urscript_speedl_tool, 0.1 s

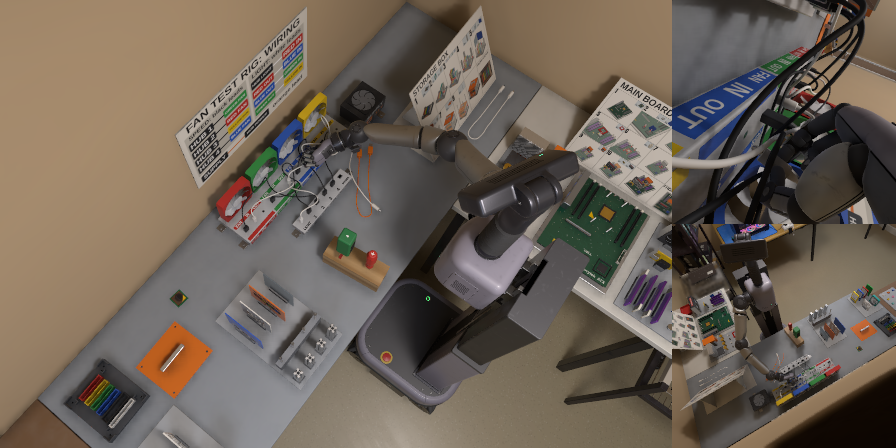R -31 1582 849, -78 53 33, -42 -5 -91, 0, tips 14 30 91, 15 48 93, 6 39 52, -8 37 46. Base. Camera 2443, 4 93 36, 100 -5 0

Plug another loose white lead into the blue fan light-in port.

speedl(in_tool([0.002, -0.003, 0.001, 0.00, 0.00, 0.00]), a=5)
rq_move(255)
set_thumb([0.000, 0.000, 0.000])
set_index([0.000, 0.000, 0.000])
set_middle([0.000, 0.000, 0.000])
set_ring([0.000, 0.000, 0.000])
set_base([0.000, 0.000, 0.00])
